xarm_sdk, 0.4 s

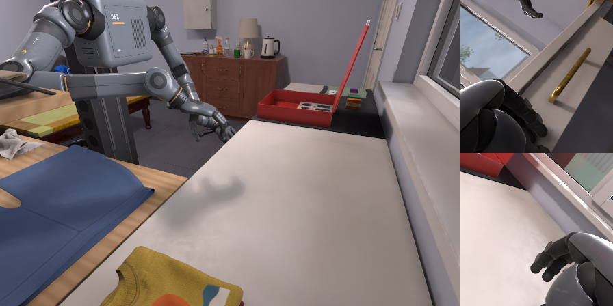R 574 -225 879, 15 8 -99, 88 44 17, 61, tips 16 8 123, 27 85 124, 6 86 124, -16 86 121. L 527 100 673, 68 -27 -69, -47 57 -68, 11, tips 16 -33 124, 25 -60 125, 6 -61 125, -14 -60 121. Base. Camera 900 -874 1199, -33 82 -47, 93 37 0
right.set_servo_cartesian([573.9, -225.4, 878.6, 170.2, -0.2, 116.5])
right.set_gripper_position(543)
right.move_thumb(16.3, 7.9, 123.4)
right.move_index(27.1, 85.4, 124.3)
right.move_middle(5.6, 86.0, 124.3)
right.move_ring(-16.1, 86.1, 121.2)
left.set_servo_cartesian([527.0, 100.2, 672.7, -135.2, 15.0, -126.2])
left.set_gripper_position(93)
left.move_thumb(16.2, -33.3, 123.7)
left.move_index(24.7, -59.9, 124.8)
left.move_middle(5.6, -60.7, 125.0)
left.move_ring(-13.7, -60.0, 120.8)
base.move(0.0, 0.0, 0.0)

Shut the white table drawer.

right.set_servo_cartesian([574.7, -225.2, 878.0, 170.2, -0.2, 116.5])
right.set_gripper_position(547)
right.move_thumb(16.4, 7.8, 123.4)
right.move_index(27.0, 85.1, 124.3)
right.move_middle(5.6, 86.2, 124.3)
right.move_ring(-16.0, 86.3, 121.2)
left.set_servo_cartesian([540.5, 102.6, 674.0, -135.2, 15.0, -126.2])
left.set_gripper_position(95)
left.move_thumb(16.3, -33.1, 123.8)
left.move_index(24.5, -60.1, 124.9)
left.move_middle(5.6, -59.8, 124.3)
left.move_ring(-14.7, -68.4, 123.0)
